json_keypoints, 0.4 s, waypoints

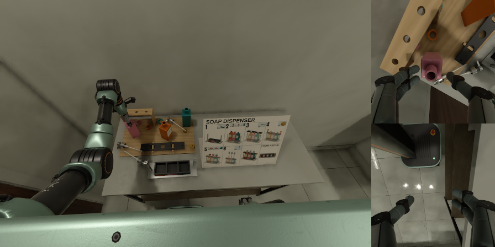R 127 -263 888, 0 0 -100, 100 0 0, 75, tips 0 -47 145, 12 45 147, -12 45 147. L 599 294 968, 0 0 -100, -85 -52 0, 52, tips 0 35 146, 12 -34 147, -12 -34 147. Base. Camera 123 -3 1615, 56 -3 -83, -5 -100 0
{"right": {"points": [126.8, -262.5, 1007.7, 79.6, -262.8, 887.6, 174.3, -262.8, 887.7], "thumb": [0.0, -46.8, 145.4], "index": [11.5, 45.0, 146.6], "middle": [-11.5, 45.0, 146.6]}, "left": {"points": [598.6, 294.0, 1087.7, 567.6, 274.7, 967.8, 629.5, 312.4, 967.6], "thumb": [0.0, 35.1, 145.6], "index": [11.5, -34.5, 146.8], "middle": [-11.5, -34.5, 146.8]}, "base": [0.0, 0.0, 0.000]}

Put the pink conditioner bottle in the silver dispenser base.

{"right": {"points": [126.8, -262.4, 1007.6, 79.4, -262.8, 887.6, 174.6, -262.8, 887.7], "thumb": [0.0, -47.0, 145.4], "index": [11.5, 45.4, 146.6], "middle": [-11.5, 45.4, 146.6]}, "left": {"points": [598.2, 294.0, 1076.2, 577.3, 280.9, 956.3, 619.2, 306.4, 956.2], "thumb": [0.0, 26.1, 144.2], "index": [11.5, -27.4, 145.6], "middle": [-11.5, -27.4, 145.6]}, "base": [0.1, -0.1, 0.000]}
